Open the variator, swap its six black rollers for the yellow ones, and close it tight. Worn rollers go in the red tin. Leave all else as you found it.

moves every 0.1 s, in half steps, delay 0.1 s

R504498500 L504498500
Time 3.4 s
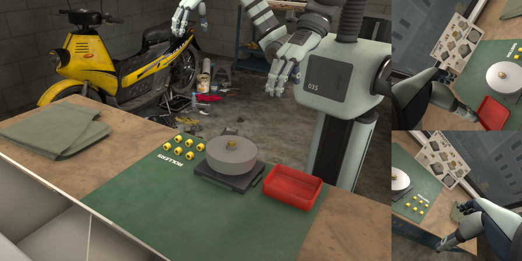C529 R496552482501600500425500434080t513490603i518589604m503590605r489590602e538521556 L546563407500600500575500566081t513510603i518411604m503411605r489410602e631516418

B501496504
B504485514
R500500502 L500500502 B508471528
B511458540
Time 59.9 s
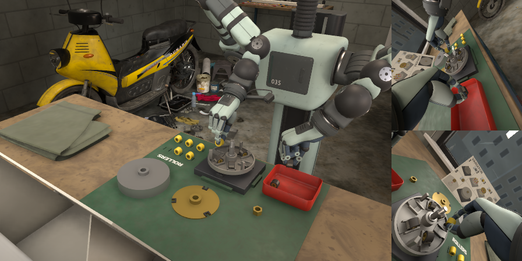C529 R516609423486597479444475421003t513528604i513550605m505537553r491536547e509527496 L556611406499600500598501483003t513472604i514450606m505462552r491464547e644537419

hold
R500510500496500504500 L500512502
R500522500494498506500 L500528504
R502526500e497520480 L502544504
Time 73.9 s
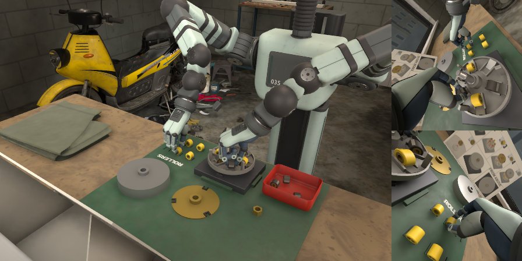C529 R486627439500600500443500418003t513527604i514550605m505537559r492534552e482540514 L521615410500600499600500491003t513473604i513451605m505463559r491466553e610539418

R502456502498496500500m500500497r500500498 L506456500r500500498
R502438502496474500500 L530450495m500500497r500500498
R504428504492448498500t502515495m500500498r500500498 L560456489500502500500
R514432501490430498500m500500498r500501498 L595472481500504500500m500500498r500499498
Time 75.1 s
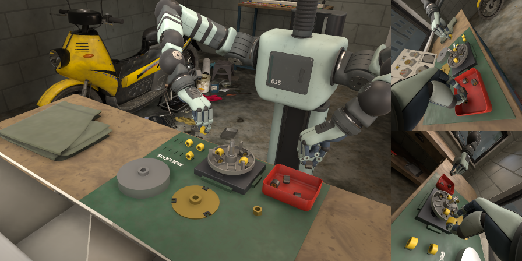C529 R506606433514598487565481426003t513528604i515550605m505537553r491535547e475545527 L566609400500600500599500483004t512473604i513451605m506462553r491464547e651537421

R561500481488416499500e524512411
R565500481488420499500
R563502483490428498500
R549512488494454498500
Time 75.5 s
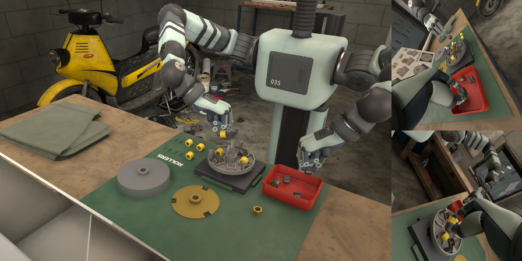C529 R519607428523597489594475477003t513528604i515550606m505538553r491536547e480547509 L566611399500600500599500483004t512473604i513451605m506462553r491464547e650539420

R530520495498480498500
R512516499
L498498504
hold
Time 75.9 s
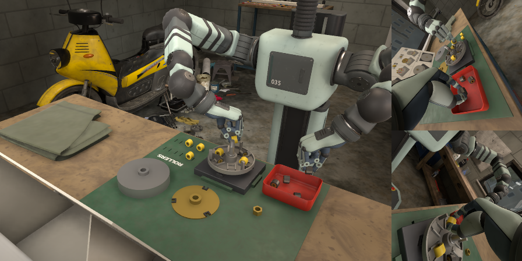C529 R525610427525596491596474492003t513528604i515550606m505538553r491536547e484549500 L566611399500600500599500483004t512473604i513451605m506462553r491464547e650538420

hold
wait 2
R498498504
L498498504
hold
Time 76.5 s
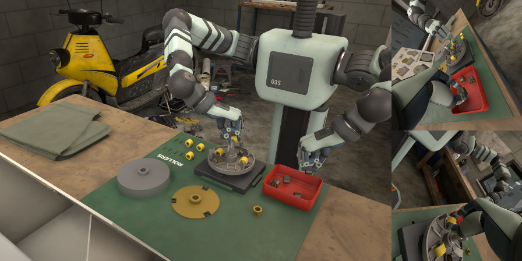C529 R525610427525596491596474492003t513528604i515550606m505538553r491536547e484549501 L566611399500600500599500483004t512473604i513451605m506462553r491464547e650539420

Rt504516495r500501500
hold
hold
R498510504500506494500 L502512502
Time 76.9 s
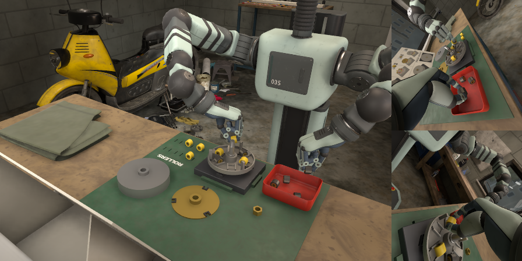C529 R525610427525596491596474492003t514528605i515550605m505538553r491536547e484549501 L565611399500600500599500483004t512473604i513451605m506462553r491464547e650538420

R496520502502510490500 L502526502
R496524502502508492500 L500544502
R496520502 L500552502
R490518504 L502546502
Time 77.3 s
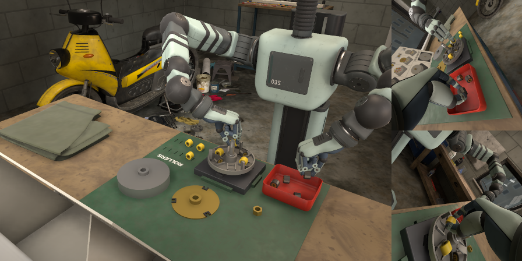C529 R524613427529595491594470487003t515528605i515550605m505538553r491537547e482553501 L565616399500600500599500483004t512473604i513451605m506462553r491464547e649540419

R486514503498500502500 L504530504t502489497i502510496
R496510502501500514500 L502514504t501496499i501504499
R508506502501500526500t501512496i501488496 Lt500501500i500499500
R508504502501502522500t500503499i500495499
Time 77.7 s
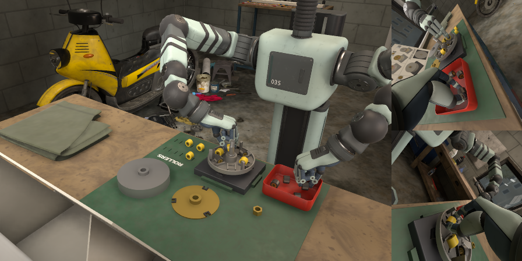C529 R522616427526596490595473487003t515529605i515551606m505538553r491537547e482553501 L566624399500600500599499483004t513473604i513450605m506462553r491464547e648543417

Rt500499500i500499500 Lt500501500i500499500
Rt500499500i500501500 Lt500501500i500499500
L498496502t500503500i500497500
Rt501499500i500501499 L500486502t500505500i499494500m500501502r500501502
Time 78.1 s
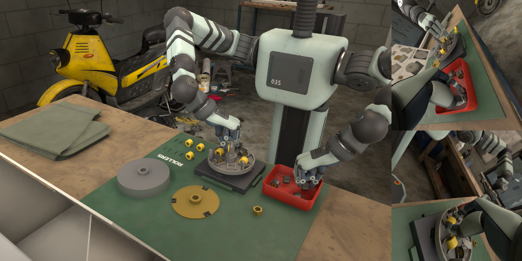C529 R523617427516598491597482486005t515527605i514552606m505538553r491537547e485548500 L566624399500600500599500483007t512475604i513448605m506462553r491464547e648543416

R502502504t501496500i500502499 L500472502500502500500m500502504r500501504
Rt500493500i500506499m500499503r500499502 L500450502500506500500t500502500m500501506r500502505
R500498504t499492500i499505500m500499506r500498505 L498432504498514502500t500501500m500500504r500501505
R500484504t498493500m500498506r500498506 L490426508498528502500r500501504
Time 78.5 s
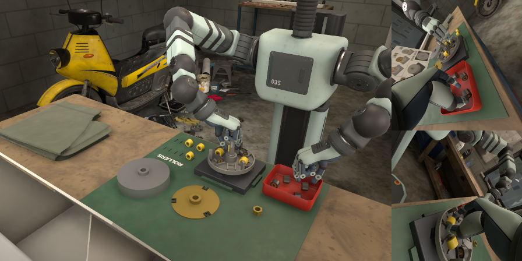C529 R523617427516598491597482486008t515525604i514554605m505538553r491536547e485548500 L566618399500600500598500481013t512479604i512443605m506464557r491466551e649541418

R500464504500502500500i498503500m500499506r500498506 L479432517498540502500m500500502r500500503
R492450510502520500500t499500500m500500504r500499504 L457452532496548502500e448482496
R481446521504542500500t499501500m500500502 L436476545496554502500e427490489
R465462532506564500500m500500502r500500502 L423492556496558502500m500500502e407494486
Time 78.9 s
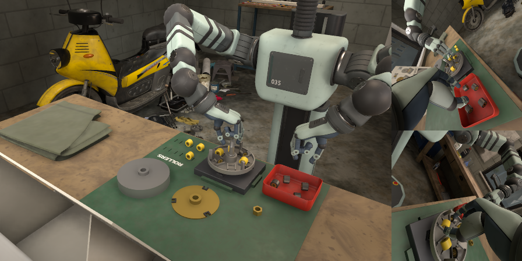C529 R523611428516598491597483481016t513518604i513559605m505536560r492534554e485545503 L561605402498600498590501456014t512480604i512442605m506464560r491466555e644535420

R458482538508578500500m500500502r500500501 L415496560496560502500e397498491
R454494540508584500500 L413498560496560504500
R456498540508584502500e480498581 L417500558496558504500m499499501
R456500540508584502500m500501500 L428502549498546502500
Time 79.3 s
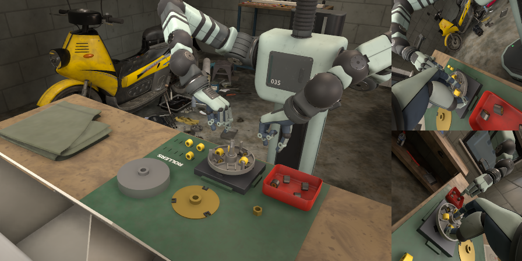C529 R514606434511599489573485434015t513519604i512559605m505536562r492534555e478542522 L543604414496600497563500422014t512480604i512442605m506464561r491466555e624534419

R458498538508584502500 L442504541498530502500
R458498538508584502500 L465510528498514502500m500500501
R458498538508584502500 L487516513
R458502536510586502500 L498512502
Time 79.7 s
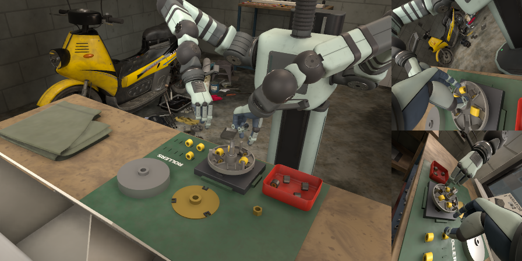C529 R504606442504600491522491403016t513519604i512559605m505537562r492534555e478539535 L531605423494600497542499409014t512480604i512442605m505463562r491466555e608536421

R459508532510584502500
R467526526508582502500e532466450
R479544517506576502500
R490552508504550502500
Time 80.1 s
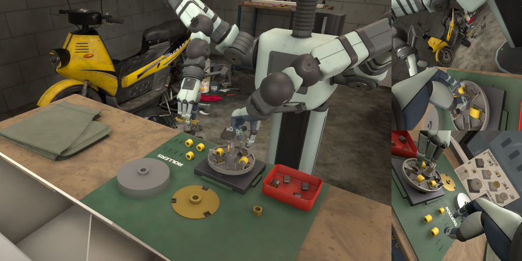C529 R495608449500600497462497408016t513519604i512559605m505537562r492534555e483532533 L530607423493600496542500409014t512480604i512442605m505464562r491466555e607537420

R498546502502520500500
R502528502
hold
R502500502500500500500 L502498504
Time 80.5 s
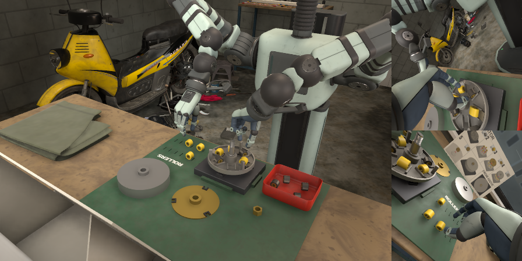C529 R494618450500600499442499418016t513519604i512559605m505537562r492534555e486531523 L530607423493600497542500409014t512480604i512442605m505464562r491466555e607537420

hold
hold
hold
R502498500 L502500500
